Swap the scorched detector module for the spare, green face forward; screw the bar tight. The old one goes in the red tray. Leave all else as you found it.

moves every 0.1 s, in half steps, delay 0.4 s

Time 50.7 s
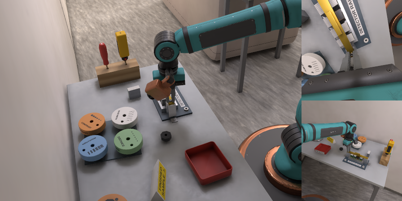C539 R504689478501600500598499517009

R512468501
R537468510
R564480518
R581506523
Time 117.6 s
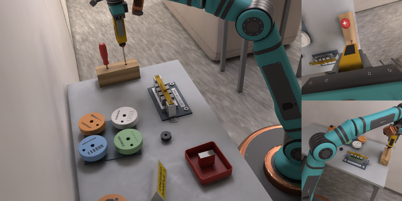C539 R457652549500600500472500596042

R504540499
hold
R502504499
hold
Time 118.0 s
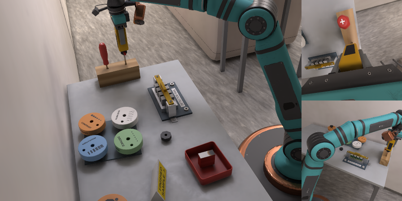C539 R457663549500600500472500596042

hold
hold
R502498501500500500524
hold
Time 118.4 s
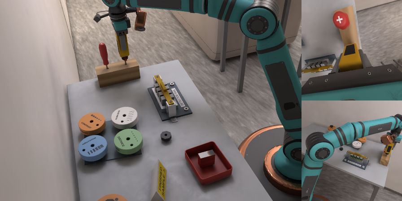C539 R457668549500600500472500596042

R502498501
hold
hold
R504496499
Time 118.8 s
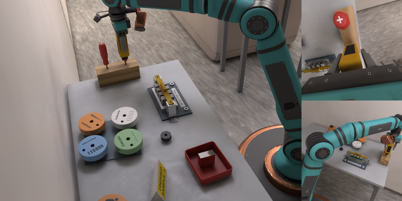C539 R457668549500600500472500596065

R504492499500500500504
R504472499
R502442499500502500508
R502400501
R507370498500500500506
R523368492
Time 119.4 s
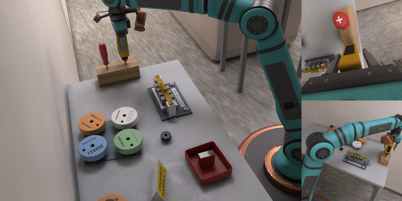C539 R457668549500600500472500596070

R548386482500500500505
R584420467
R609448458
R609470457
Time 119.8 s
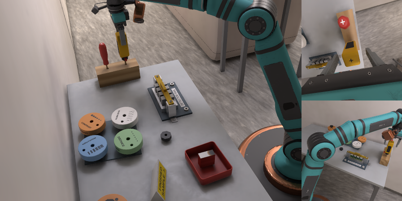C539 R457657549500600500473500596083

R589482464
R556490478
R528496489500500500503
hold
